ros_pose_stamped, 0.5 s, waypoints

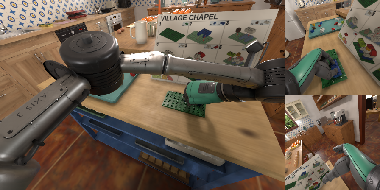R 461 -317 428, 73 43 -54, 50 -86 -1, 96, tips 15 -12 123, 21 106 124, 4 106 125, -13 107 122, -28 104 102. L 547 -69 39, 45 -8 -89, -16 -99 1, 6, tips 17 -31 124, 17 -61 125, 6 -44 74, -10 -40 66, -22 -39 60. Base. Head 16 26. Camera 223 26 338, 68 25 -69, 26 -96 -9
right_pose: {position: {x: 0.4610, y: -0.3170, z: 0.4278}, orientation: {x: -0.847, y: -0.226, z: -0.463, w: 0.129}}
right_gripper: {position: 0.0960}
right_thumb: {thumb_x: 0.0149, thumb_y: -0.0120, thumb_z: 0.1231}
right_index: {index_x: 0.0211, index_y: 0.1056, index_z: 0.1242}
right_middle: {middle_x: 0.0039, middle_y: 0.1063, middle_z: 0.1253}
right_ring: {ring_x: -0.0125, ring_y: 0.1067, ring_z: 0.1216}
right_little: {little_x: -0.0281, little_y: 0.1044, little_z: 0.1022}
left_pose: {position: {x: 0.5474, y: -0.0691, z: 0.0388}, orientation: {x: 0.969, y: -0.077, z: 0.235, w: 0.023}}
left_gripper: {position: 0.0065}
left_thumb: {thumb_x: 0.0171, thumb_y: -0.0309, thumb_z: 0.1237}
left_index: {index_x: 0.0168, index_y: -0.0613, index_z: 0.1247}
left_middle: {middle_x: 0.0063, middle_y: -0.0435, middle_z: 0.0743}
left_ring: {ring_x: -0.0100, ring_y: -0.0403, ring_z: 0.0660}
left_little: {little_x: -0.0215, little_y: -0.0392, little_z: 0.0597}
base: {forward: 0.0000, left: 0.0000, turn_left: 0.000}
head: {pan: 0.278, tilt: 0.453}

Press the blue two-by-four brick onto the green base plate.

right_pose: {position: {x: 0.4664, y: -0.3176, z: 0.4246}, orientation: {x: -0.848, y: -0.225, z: -0.461, w: 0.129}}
left_pose: {position: {x: 0.5506, y: -0.0696, z: 0.0353}, orientation: {x: 0.969, y: -0.078, z: 0.233, w: 0.025}}
left_gripper: {position: 0.0000}
left_thumb: {thumb_x: 0.0174, thumb_y: -0.0537, thumb_z: 0.1152}
left_index: {index_x: 0.0192, index_y: -0.0400, index_z: 0.1159}
left_middle: {middle_x: 0.0063, middle_y: -0.0435, middle_z: 0.0713}
left_ring: {ring_x: -0.0099, ring_y: -0.0403, ring_z: 0.0635}
left_little: {little_x: -0.0210, little_y: -0.0392, little_z: 0.0572}
head: {pan: 0.275, tilt: 0.454}
